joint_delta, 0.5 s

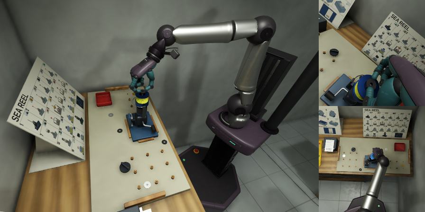R joints 54 10 17 89 24 54 -37, 493 -228 1085, 2 12 -99, 99 -14 0, 9, tips 18 29 107, 18 63 108, 7 44 65, -10 41 58, -21 41 53. Torso joints 576. Base. Camera 809 232 1484, -52 -57 -64, -79 61 9

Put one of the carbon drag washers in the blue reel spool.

R501504500510504488491491t500503499i501495498m500500500r500499501l500500500
